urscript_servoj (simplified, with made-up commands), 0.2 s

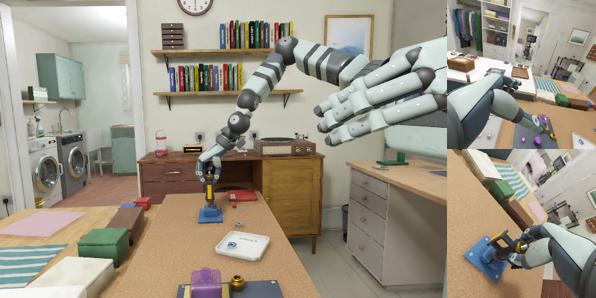R joints 139 49 2 111 15 15 -38, 500 -383 118, 0 0 -100, 99 -14 0, 15, tips 13 24 104, 20 52 105, 5 51 105, -8 34 52. L joints 130 103 68 143 39 6 -9, 420 219 330, 29 -83 -48, -95 -30 -4, 81, tips 13 10 103, 18 -89 104, 3 -89 105, -11 -90 102. Torso joints 780. Base. Camera 593 450 338, -17 -98 -14, -99 17 -2
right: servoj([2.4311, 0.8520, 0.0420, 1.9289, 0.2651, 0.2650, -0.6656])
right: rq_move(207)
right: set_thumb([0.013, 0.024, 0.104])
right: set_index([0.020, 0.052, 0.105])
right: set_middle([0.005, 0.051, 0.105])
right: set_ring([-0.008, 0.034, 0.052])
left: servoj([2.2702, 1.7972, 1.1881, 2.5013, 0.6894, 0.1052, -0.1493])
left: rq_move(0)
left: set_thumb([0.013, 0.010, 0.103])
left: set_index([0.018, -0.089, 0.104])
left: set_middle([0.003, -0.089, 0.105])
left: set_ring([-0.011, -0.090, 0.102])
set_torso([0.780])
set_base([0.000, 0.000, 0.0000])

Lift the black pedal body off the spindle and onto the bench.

right: servoj([2.5449, 0.8343, 0.0171, 1.9546, 0.3167, 0.2086, -0.6412])
right: rq_move(255)
right: set_thumb([0.014, 0.041, 0.098])
right: set_index([0.018, 0.042, 0.102])
right: set_middle([0.005, 0.044, 0.102])
right: set_ring([-0.008, 0.034, 0.050])
left: servoj([2.2702, 1.7987, 1.1881, 2.5022, 0.6896, 0.1050, -0.1503])
set_base([0.000, 0.000, -0.0001])
